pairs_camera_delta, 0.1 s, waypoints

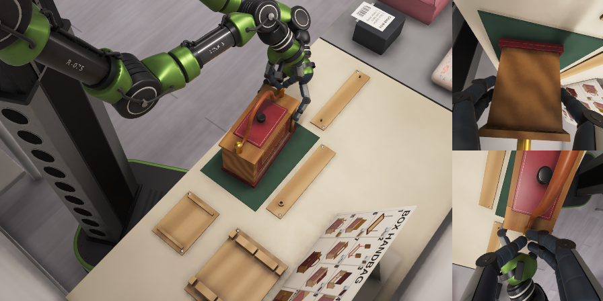R 147 -178 1320, 2 50 86, -97 -19 13, 0, tips 0 -9 145, 12 5 145, -12 6 145. L 149 -122 1416, -42 89 18, 84 46 -30, 95, tips 0 56 146, 12 -56 147, -12 -56 147. Base. Camera 2039, -4 -50 -86

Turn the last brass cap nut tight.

R: position x=+2 y=+0 z=+3 rotation rx=-0.9 ry=-17.2 rz=-31.5 thumb thumb_x=+0 thumb_y=+0 thumb_z=+0 index index_x=+0 index_y=+1 index_z=+0 middle middle_x=+0 middle_y=+0 middle_z=+0 | L: position x=+1 y=+0 z=+0 rotation rx=+0.1 ry=+0.4 rz=-0.4 grip=-15 thumb thumb_x=+0 thumb_y=-8 thumb_z=+0 index index_x=+0 index_y=+7 index_z=+0 middle middle_x=+0 middle_y=+5 middle_z=+1
